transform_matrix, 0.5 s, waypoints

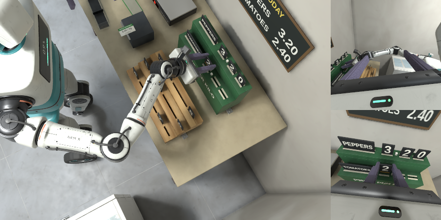R 712 -22 197, 76 29 -58, 35 -94 0, 44. L 336 80 516, 31 -93 -20, -87 -36 35, 128. Base. Camera 460 -500 1312, 5 26 -96, 99 -13 2
right matrix: 0.541 0.352 0.764 0.712 0.205 -0.936 0.287 -0.022 0.816 0.002 -0.578 0.197; gripper: 0.044
left matrix: 0.393 -0.867 0.305 0.336 -0.064 -0.357 -0.932 0.080 0.917 0.347 -0.196 0.516; gripper: 0.128
base: 0.000 0.000 0.000

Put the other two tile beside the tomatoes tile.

right matrix: 0.541 0.352 0.764 0.711 0.205 -0.936 0.286 -0.022 0.816 0.001 -0.579 0.192; gripper: 0.033
left matrix: 0.394 -0.867 0.305 0.336 -0.064 -0.356 -0.932 0.080 0.917 0.348 -0.195 0.516
